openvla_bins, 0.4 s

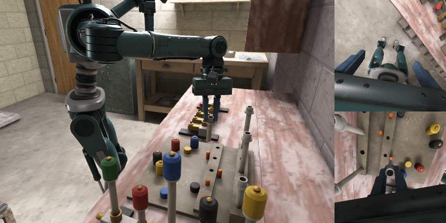R 135 17 692, 1 96 28, -100 3 -4, 19. L -89 -407 1097, 0 92 40, 25 39 -89, 110. Base. Camera 458, 0 -92 -40

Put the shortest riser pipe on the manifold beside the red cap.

141 94 195 127 132 131 0 128 128 128 128 128 128 255 128 128 128
